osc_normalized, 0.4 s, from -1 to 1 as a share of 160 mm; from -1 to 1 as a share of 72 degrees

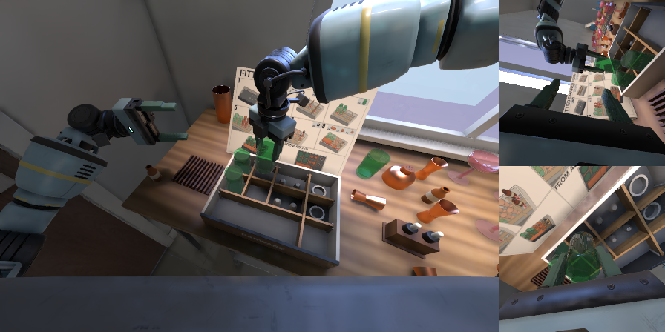R 521 -51 147, 0 1 -100, -75 -66 0, 55. L 536 180 230, 0 -100 0, 0 0 -100, 79. Base. Head 0 52. Camera 193 0 492, 62 0 -79, 0 -100 0

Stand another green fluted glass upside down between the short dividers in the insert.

[0.002, -0.004, -0.295, 0.000, 0.000, 0.000, 0.19, 0.000, 0.000, 0.000, 0.000, 0.000, 0.000, -0.44, 0.000, 0.000, 0.000, 0.000, 0.000]
